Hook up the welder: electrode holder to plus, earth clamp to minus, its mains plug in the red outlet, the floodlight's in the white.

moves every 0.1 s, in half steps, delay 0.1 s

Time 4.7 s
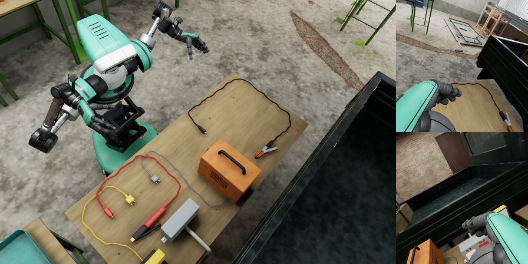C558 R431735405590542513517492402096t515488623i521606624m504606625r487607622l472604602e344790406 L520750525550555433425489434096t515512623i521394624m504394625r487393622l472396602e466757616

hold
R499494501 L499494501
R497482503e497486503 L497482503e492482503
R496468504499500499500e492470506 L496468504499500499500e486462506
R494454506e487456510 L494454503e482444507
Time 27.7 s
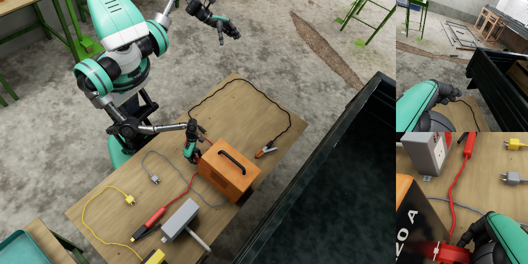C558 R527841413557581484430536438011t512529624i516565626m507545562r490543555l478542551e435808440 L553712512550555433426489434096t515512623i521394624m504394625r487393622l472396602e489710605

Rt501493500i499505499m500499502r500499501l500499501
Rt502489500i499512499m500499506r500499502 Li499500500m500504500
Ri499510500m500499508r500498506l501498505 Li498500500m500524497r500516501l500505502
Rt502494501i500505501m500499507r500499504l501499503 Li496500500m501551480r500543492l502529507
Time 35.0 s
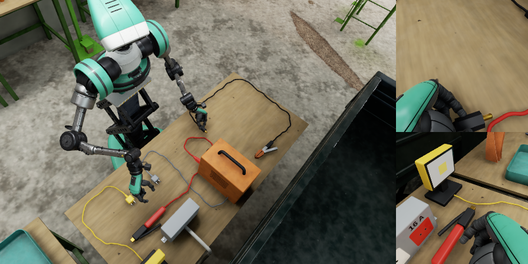C558 R467821355556582486454517413027t514517625i515576625m507544574r490540566l478539559e374799412 L535841470512580442434463435008t514469624i515437625m507456565r491459557l479460552e489823558

L478496394501490498500t505471489i505528488l500499499e500488395
L486500393500492497500t506468486i503531485r499499499e495480398
L507502409498494499500t509466485i499534482r500498499e500474413
L524500429t512467485e508472433
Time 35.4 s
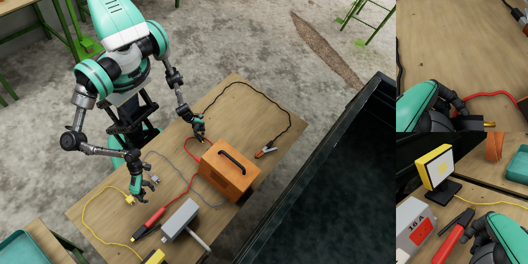C558 R467821355556582487454517413027t514517625i515576625m507544574r490540566l478539559e374799412 L531839449516580443438463431006t509468623i519437626m507455563r490458556l478458551e489820537

L532500454i505534483e512476455
L526500472t511465484
L516500487
hold
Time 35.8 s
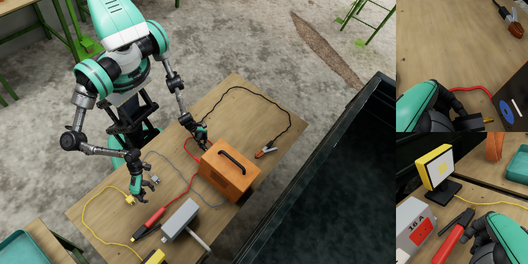C558 R467821355556582487454517413027t514517625i515576625m507544574r490540566l478539559e374799412 L536839438517580443439463430008t512469624i516438625m507455563r490457556l478458551e491815526

hold
hold
L505498497503498503500
L509498489506496505500
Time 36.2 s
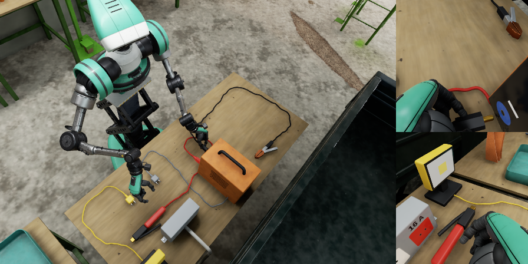C558 R467821355556582487454517413027t514517625i515576625m507544574r490540566l478539559e374799412 L536839437517580442439463430008t513469624i516438625m507455563r490457556l478458551e491815526

L510496485508496509500
L509496487508498509500t510465483i506533483e516476475
L508496491505498507500e521478484
L507498495e518484492
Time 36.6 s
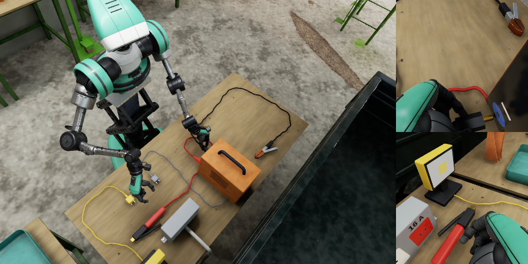C558 R467821355556582487454517413027t514517625i515576625m507544574r490540566l478539559e374799412 L538839434513583447442463427008t514469624i516438625m507455563r490457556l478458551e493811520

L501498498502498501500
L500498500502500501500t503466484i507533484
hold
Lt500466484
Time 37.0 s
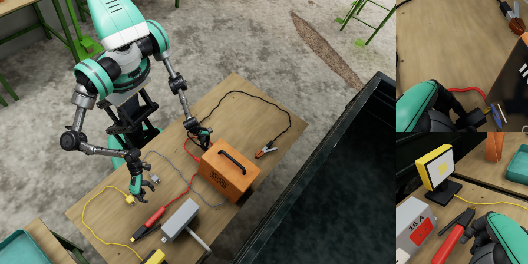C558 R467821355556582487454517413027t514517625i515576625m507544574r490540566l478539559e374799412 L539839434513585448444463426007t521469624i515437625m507455563r490457556l478458551e495809519

hold
L494498495
L491496489e505492494
L489494488e512488495
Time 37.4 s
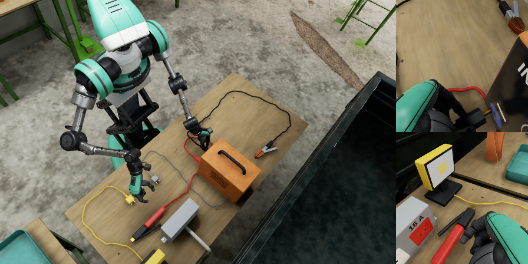C558 R467821355556582487454517413027t514517625i515576625m507544574r490540566l478539559e374799412 L539839433512585448443463426007t519468624i515437625m507455563r490457556l478458551e495809519

L494496495t500466485i507534483e511490499
L497498497e506496500
hold
hold
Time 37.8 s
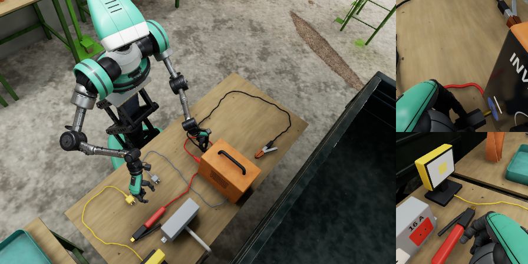C558 R467821355556582487454517413027t514517625i515576625m507544574r490540566l478539559e374799412 L537838432512585448443463426008t518469624i515437625m507455563r490457556l478458551e497807518

hold
hold
hold
L505500504
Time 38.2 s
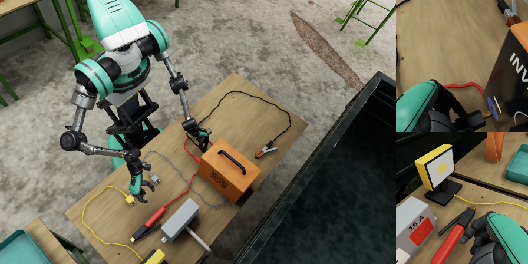C558 R467821355556582487454517413027t514517625i515576625m507544574r490540566l478539559e374799412 L537838432512585448443463426008t516469624i515437625m507455563r490457556l478458551e497807518

L509500508
L508500507
hold
hold
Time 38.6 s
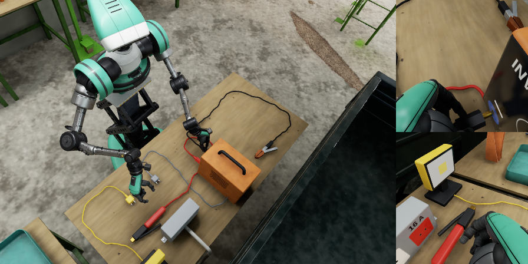C558 R467821355556582487454517413027t514517625i515576625m507544574r490540566l478539559e374799412 L538838432512585448443463426008t516469624i515437625m507455563r490457556l478458551e497807519

L501498498
L504498498
L505498497
L507498495t502466484
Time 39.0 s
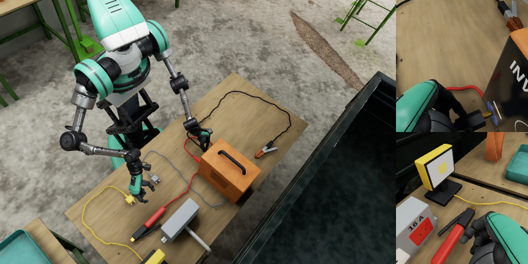C558 R467821355556582487454517413027t514517625i515576625m507544574r490540566l478539559e374799412 L539839432512585448443463426008t516469624i515437625m507455563r490457556l478458551e497807519

L507498495
L507500498
hold
hold
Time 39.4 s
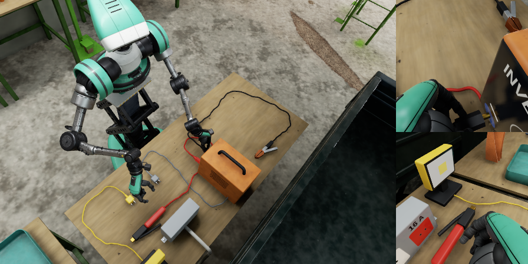C558 R467821355556582487454517413027t514517625i515576625m507544574r490540566l478539559e374799412 L540839432512585448444463426008t515469624i515437625m507455563r490457556l478458551e498806518

hold
hold
L502500501498498499500
L503500500497494497500
L504500498497492497500
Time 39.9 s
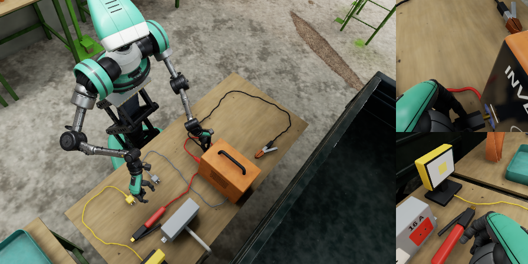C558 R467821355556582487454517413027t514517625i515576625m507544574r490540566l478539559e374799412 L540839432513584448444463426008t514469624i515437625m507455563r490457556l478458551e498806518

L507500495e505492497
L509500492498496499500e511488496
L511498491e512486495
L509500489e509486492
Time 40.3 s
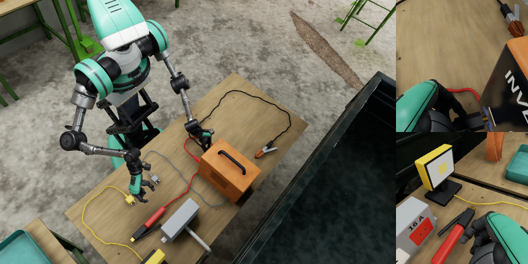C558 R467821355556582487454517413027t514517625i515576625m507544574r490540566l478539559e374799412 L541839431516583447447462424007t512469624i515437625m507455563r490457556l478458551e498805518

L510498488
L510498488t508467485
L512498486
L514498483e511484491
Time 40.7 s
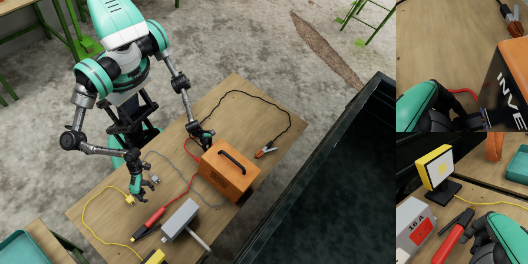C558 R467821355556582486454517413027t514517625i515576625m507544574r490540566l478539559e374799412 L542839430516584448447463424007t511468624i515437625m507455563r490457556l478458551e499803516

L516498482e515480492
L514500483e512482492
L512500486t508467485
hold
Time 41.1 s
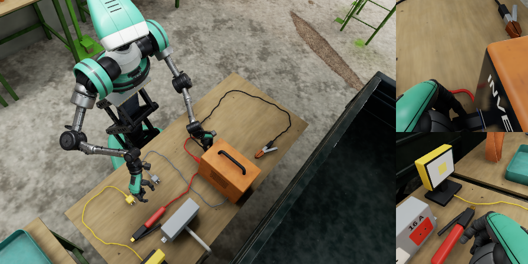C558 R467821355556582486454517413027t514517625i515576625m507544574r490540566l478539559e374799412 L544839429516584448447463424007t510467623i515436625m507455563r490457556l478458551e501800515

hold
hold
L504500495
L499500502
L495500503
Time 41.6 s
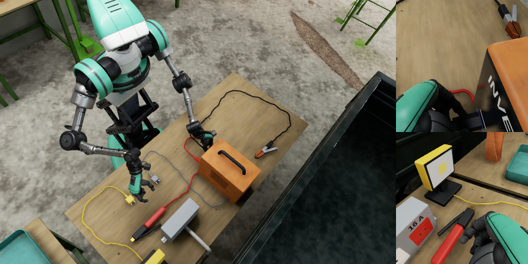C558 R467821355556582486454517413027t514517625i515576625m507544574r490540566l478539559e374799412 L544839429516583447447462424007t510467623i515436625m507455563r490457556l478458551e502800515

L495498503
hold
L496498502
hold
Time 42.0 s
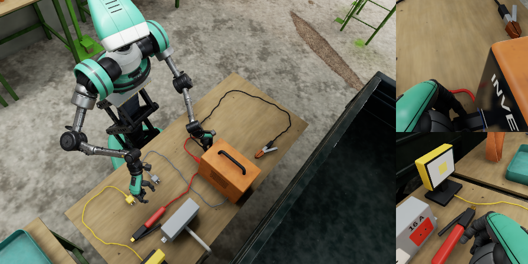C558 R467821355556582487454517413027t514517625i515576625m507544574r490540566l478539559e374799412 L543839429516583447447462424007t511468623i515436625m507455563r490457556l478458551e502802517

hold
L499498502t505474490i505527489
L500498500t501491497i501510497
L500498500t500501500i500499500
Lt501501500
Lt501501500i501498500
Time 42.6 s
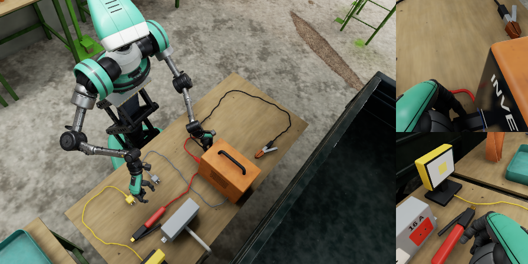C558 R467821355556582487454517413027t514517625i515576625m507544574r490540566l478539559e374799412 L543839429516583447447462424009t510469624i515435626m507455563r490457556l478458551e502801517

Lt501502500
L500500500t501507500i500495500m500500502r500501501l500501501
Lt502512500i499489499m500501505r500501502
Lt503511501i500491500m500500506r500502506l500501504
Lt503506501i500495500m500500506r500501504l501503505
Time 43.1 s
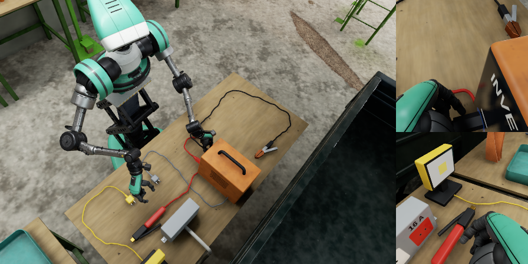C558 R467821355556582487454517413027t514517625i515576625m507544574r490540566l478539559e374799412 L543839429516583447447462424019t512476624i515429626m507455565r490458557l478459551e502801517

Lm499500506r500503504l501502506
Rt500497500i501505501m499500504 Lt501500500i500501500r500501505
Rt500488501i503515502m499505522 Lm500501503l500499503
Rt501478501i505521501m498523542 Ll500500502
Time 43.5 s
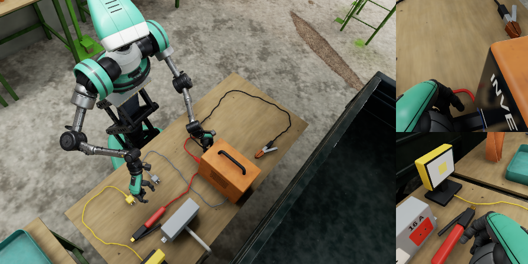C558 R467821355556582487454517413028t514517625i515576625m507544575r490540566l478539559e374799412 L543839429516583447447462424027t515482625i515424626m506456572r490460562l479461557e502801517

Rt501475498i506523498m498554544
Rt501482497i506516497m499552529 Lr500500501
Rm503537508
Rt500496499m502518500
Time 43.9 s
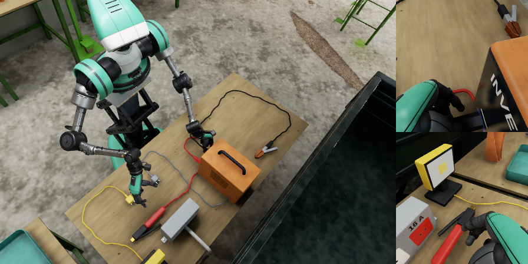C558 R467821355556582487454517413089t515492624i521603625m504588625r490540566l478539559e374799412 L543839429516583447447462424027t515482624i515424625m506457574r490460565l478461559e502801516

hold
hold
hold
hold
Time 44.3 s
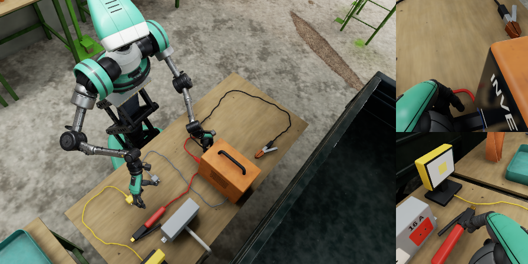C558 R467821355556582487454517413096t515488623i523606624m506606625r490540566l478539559e374799412 L543839429516583447447462424027t515482624i515424625m506457574r490460566l478461559e502801517

hold
Rt500509502i500494501m501497500 L491482508498506499500
Rt500514502i500489501m501491500 L479462519497512495500
Rt500516501i500486501m500488500 L467450532494518492500
Rt500512500i500488500m500488500 L456450542491524492500
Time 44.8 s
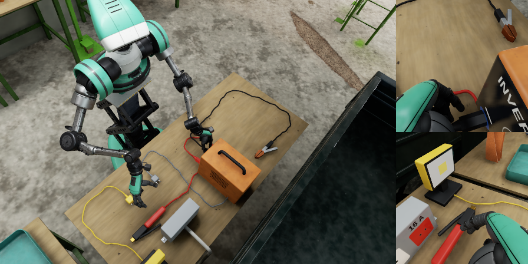C558 R467822355556582487454518413086t515498625i523597626m507600625r490540566l478539559e374799412 L540834431516582445442463428027t515482624i515424625m506457574r490460566l478461559e503803520

Rt500510500i500489500m500488500 L452460553489530491500e518530581
Ri500491500m500488500 L456472560489532491500e517526591
Rt500505500i500496500m500495500 L482482567495522490500e517516585
R500500503i500497500m500495500 L514488573501510493500e517504575
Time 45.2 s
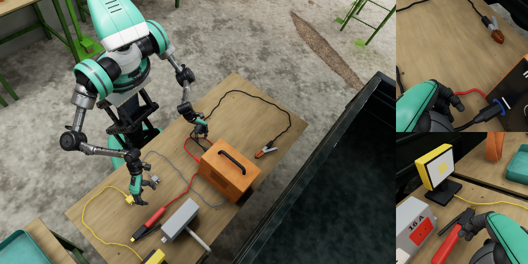C558 R467821355556582487454518413060t515510625i523584626m506585625r490540566l478539559e374799412 L531826442509577436426463444027t515482624i515424625m506457574r490460566l478461559e506809536

R502506520497502500500t500508499i500497499m500497499r500500499 L547492577505500494500e521496571
R503514542496504502500t500501500i500499500m500498500r500501500 L567494579505496494500e521490568
R507522569493508502500t500508499i500495500m500495499r500500499 L574494579507494492500e521486568
R508526586490512502500t500497500i500501500m500500501r500500501 L576494581508494494500e519480567
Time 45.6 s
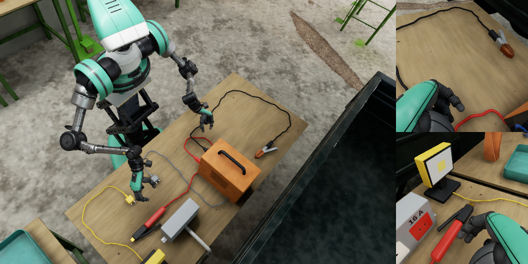C558 R467823360555582484452515414053t515514624i523581625m506582625r490540566l478539559e373800413 L542824458513578439424468443027t515482624i515424625m506457574r490460566l478461559e510809551

R509532600489512504500 L574494582508494494500
R509536603489512504500m500502500 L576494581507494492500
R509540603489512504500 L574494582507494492500
R509544597490512502500e527536533 L574492579507494492500e509472560
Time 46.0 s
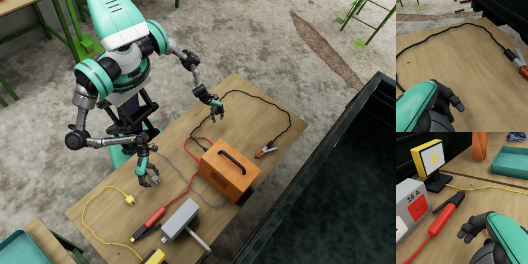C558 R469830381552581472444507417054t515513624i523582625m506582625r490540567l478539559e375807418 L558823476520580443425475439027t515482624i515424625m506457574r490460566l478461559e513805565

R509546584492510503500 L567494573508494494500e508472552
R508544567493508502500 L557494562505494494500e506476542
R505534546496506502500 L542498544504496495500e502482531
R501522530499504502500 L528498529503496497500
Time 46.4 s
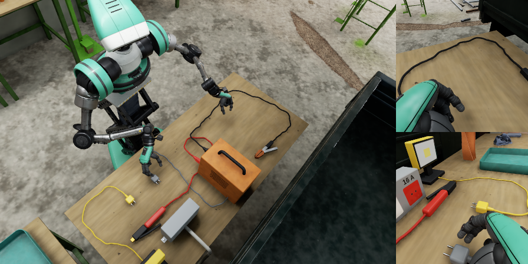C558 R471839397548580463439501421055t515512624i523582625m506582625r490540567l478539559e380814425 L572822490526581448427481435027t515482624i515424625m506457574r490460566l478461559e515800576

R501510514 L514498515
hold
hold
L498498499
hold
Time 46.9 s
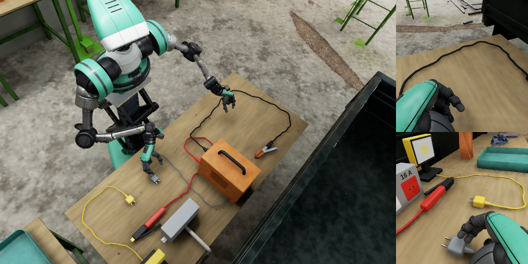C558 R471841400547580463438500422055t515512624i523582625m506582625r490540567l478539559e382816427 L574822493527581449427482434027t515482624i515424625m506457574r490460566l478461559e515798579

hold
R495506485500502500500
R489516470500506500500
R487526457500508500500
R485534456500510500500
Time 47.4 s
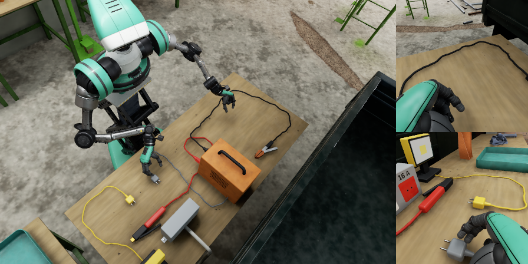C558 R470842397547580462436500423055t515512624i523582625m506582625r490540567l478539559e381815427 L574821493527581449427482434027t515482624i515424625m506457574r490460566l478461559e515798579

R489540467
R494540482
R498532496e497500500
R499522502
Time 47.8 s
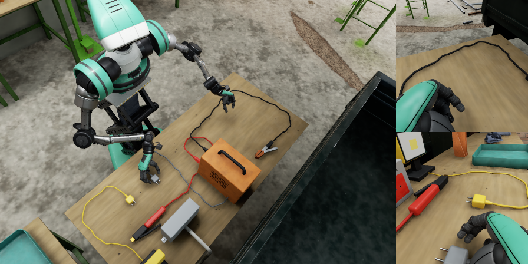C558 R468850389545580460433500426055t515512624i523582625m506582625r490540567l478539559e379816428 L574821493527581449427482434027t515482624i515424625m506457574r490460566l478461559e515798579

R500512500
R500504500
hold
Rm499500501
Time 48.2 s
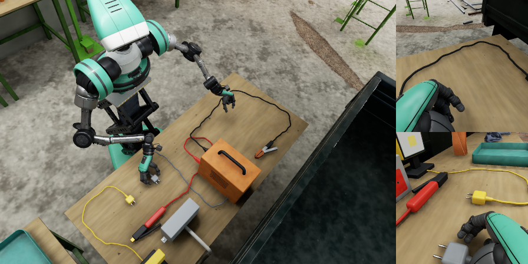C558 R467853389545579459433500426055t515512624i523582625m507582624r490540567l478539559e379816428 L574821493527581449427482434027t515482624i515424625m506457574r490460566l478461559e515798579

Rt500504500i500497500m499498501
Rt500506500i500495500m499496501
hold
Rt500504500i500496500m500495500
Rt500503500i500496500
Rt500503500i500496500m500495500
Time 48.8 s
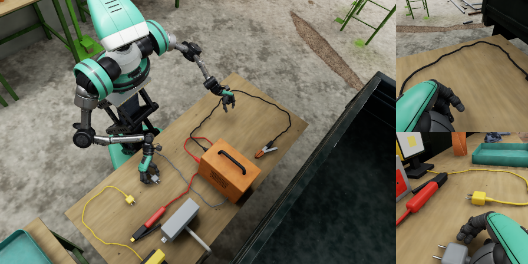C558 R467853389545579459433499426046t515518624i523577625m507580625r490540567l478539559e379816428 L574821493527581449427482434027t515482624i515424625m506457574r490460566l478461559e515798579

Rt500503500i500496500m499495500
Rt500504500i500496500
Ri500496500m499495500
Rt500504500i500496500m499495500
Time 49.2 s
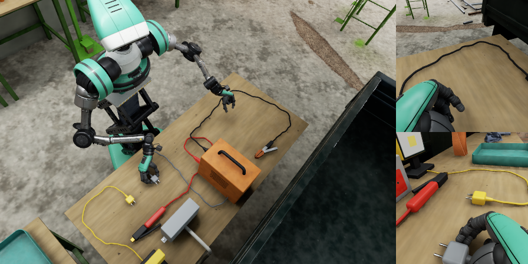C558 R467853389545579459433499426039t515521624i523572625m507576625r490540567l478539559e379816428 L574821493527581449427482434027t515482624i515424625m506457574r490460566l478461559e515798579

Rt500499500i500501500
Rm499495500
Rm500495500
hold
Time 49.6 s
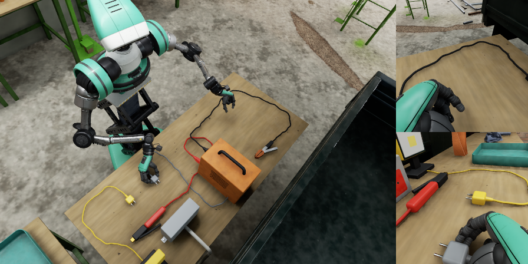C558 R467853389545579459433499426037t515520624i523572625m507573625r490540567l478539559e379816428 L574821493527581449427482434027t515482624i515424625m506457574r490460566l478461559e515798579

Rm500495500
Rt500507499i500497500m499497499r500500499
Rt501523495i499490498m499490497r500500497l501500498
Rt503537487i499483495m499484493
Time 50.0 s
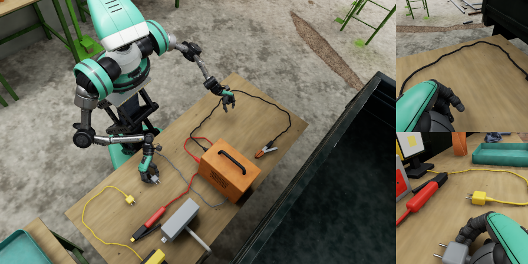C558 R467853389545579459433499426034t515521624i523571625m507570625r490540566l478539559e379816428 L574821493527581449427482434027t515482624i515424625m506457574r490460566l478461559e515798579

Rt504539484i498481494m499481492r500500497l501500497
Rt504538484i498480494m498479492r500500497
Rr500500497l501500498
Rr500500497l500500498
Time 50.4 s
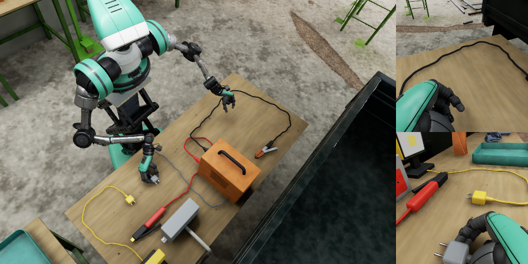C558 R468853389545579459433500426031t515524624i523570625m507570625r490540562l479539556e379816428 L574821493527581449427482434027t515482624i515424625m506457574r490460566l478461559e515798579

Rr500500497l500500498
R499500502
R499484502r500501497l500501498
R500464497
